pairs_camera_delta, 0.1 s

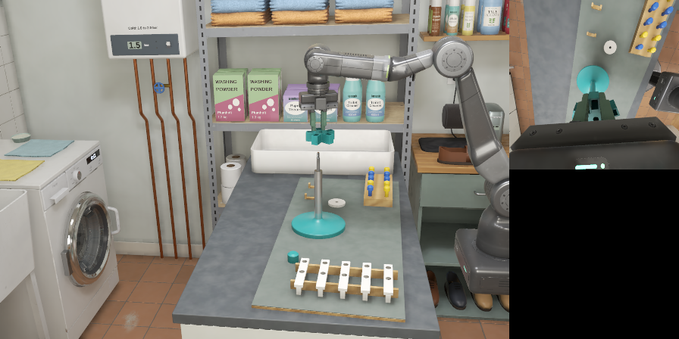R 195 -119 1721, 4 93 36, 100 -7 6, 18. Base. Camera 819, -4 -93 -36

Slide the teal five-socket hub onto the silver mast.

position x=-9 y=+23 z=-13 rotation rx=-0.5 ry=-0.5 rz=+0.2 grip=-18 | base forward=+0 left=+0 turn_left=+0.0
